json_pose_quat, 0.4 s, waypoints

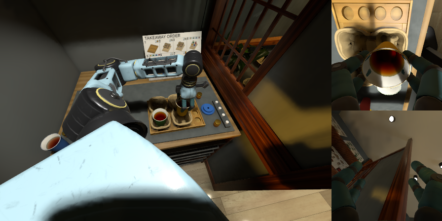R 369 -228 1410, 10 33 94, 4 -94 33, 85, tips 18 -50 131, 19 50 131, -19 50 131, -19 -50 131. L 395 281 1019, 0 1 -100, -49 -87 -1, 54, tips 19 34 131, 19 -37 131, -19 -39 131, -19 37 131. Base. Head 51 55. Camera 98 57 1477, 36 45 -82, 78 -63 0
{"right": {"position": [0.369, -0.228, 1.410], "rotation": [0.011, -0.050, -0.168, -0.985], "gripper": 0.085, "thumb": [0.018, -0.050, 0.131], "index": [0.019, 0.050, 0.131], "middle": [-0.019, 0.050, 0.131], "ring": [-0.019, -0.050, 0.131]}, "left": {"position": [0.395, 0.281, 1.019], "rotation": [0.006, -0.968, 0.251, -0.001], "gripper": 0.054, "thumb": [0.019, 0.034, 0.131], "index": [0.019, -0.037, 0.131], "middle": [-0.019, -0.039, 0.131], "ring": [-0.019, 0.037, 0.131]}, "base": [0.000, 0.000, 0.000], "head": [0.891, 0.961]}

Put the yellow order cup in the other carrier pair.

{"right": {"rotation": [0.011, -0.051, -0.168, -0.984], "index": [0.019, 0.051, 0.131]}, "left": {"position": [0.391, 0.273, 1.013], "rotation": [0.001, -0.968, 0.251, 0.001], "gripper": 0.040, "thumb": [0.019, 0.023, 0.129], "index": [0.019, -0.021, 0.130], "middle": [-0.019, -0.021, 0.129], "ring": [-0.019, 0.020, 0.128]}}
